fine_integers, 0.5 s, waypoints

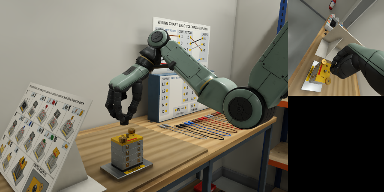R 539 297 196, 10 1 -99, -11 99 0, 10, tips 19 43 148, 31 70 150, 8 74 150, -13 52 67. Base. Camera -158 516 399, 91 -37 -19, -37 -93 2
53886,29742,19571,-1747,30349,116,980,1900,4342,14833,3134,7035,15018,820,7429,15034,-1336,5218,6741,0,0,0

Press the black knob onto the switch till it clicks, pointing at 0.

52746,28782,17017,-3900,30190,235,0,2217,6099,14235,2951,6078,14699,745,6339,14567,-1335,5227,6744,-9,0,4
